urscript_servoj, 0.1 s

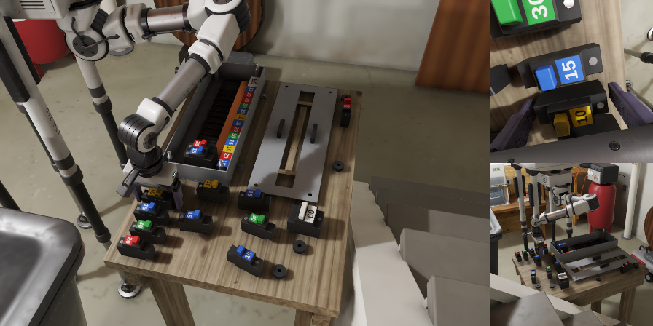R joints -3 102 101 129 88 74 -24, 432 -321 27, 0 0 -100, -98 17 0, 92. Torso joints 602. Base. Camera 711 -937 856, -7 67 -74, 100 7 -4
servoj([-0.0553, 1.7808, 1.7709, 2.2457, 1.5296, 1.2872, -0.4187])
rq_move(41)
set_torso([0.602])
set_base([0.000, 0.000, 0.0000])

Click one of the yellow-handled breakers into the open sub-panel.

servoj([-0.0490, 1.7735, 1.7862, 2.2411, 1.5414, 1.2827, -0.4211])
rq_move(103)
